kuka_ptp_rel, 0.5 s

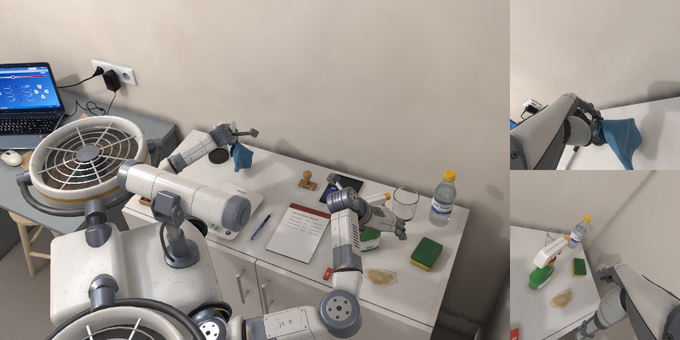R joints 99 16 -81 84 -117 88 -113, 531 9 232, 0 0 -100, 100 0 0, 96, tips 15 -12 123, 21 106 124, 4 106 125, -13 107 122, -28 104 102. L joints -44 62 59 108 27 -84 63, 288 620 141, 6 24 -97, -26 -94 -24, 0, tips 18 -50 120, 26 -58 126, 4 -44 120, -10 -43 56, -22 -42 51. Torso joints 485. Camera 95 -703 1303, 14 70 -70, 95 -29 -10

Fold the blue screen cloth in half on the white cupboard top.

L: PTP_REL {A1 0.43, A2 0.59, A3 -3.25, A4 -0.07, A5 -1.04, A6 0.77, A7 2.74}
